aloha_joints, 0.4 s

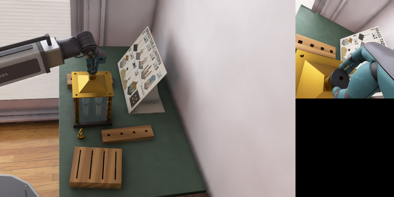R joints -5 98 37 27 -73 -50, 615 140 1072, 1 -1 -100, 61 80 0, 36, tips 15 19 122, 24 70 123, 6 70 123, -8 29 65, -17 31 57. Torso joints 697. Base. Camera 309 -893 1906, 38 64 -67, 91 -39 15
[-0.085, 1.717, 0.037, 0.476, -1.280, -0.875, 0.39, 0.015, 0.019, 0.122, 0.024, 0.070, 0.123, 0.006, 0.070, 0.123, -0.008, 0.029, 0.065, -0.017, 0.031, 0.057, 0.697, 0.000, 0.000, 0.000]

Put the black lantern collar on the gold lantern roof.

[-0.086, 1.700, 0.036, 0.478, -1.264, -0.883, 0.24, 0.016, 0.032, 0.120, 0.023, 0.062, 0.122, 0.006, 0.066, 0.122, -0.008, 0.029, 0.064, -0.016, 0.031, 0.058, 0.697, 0.000, 0.000, 0.000]
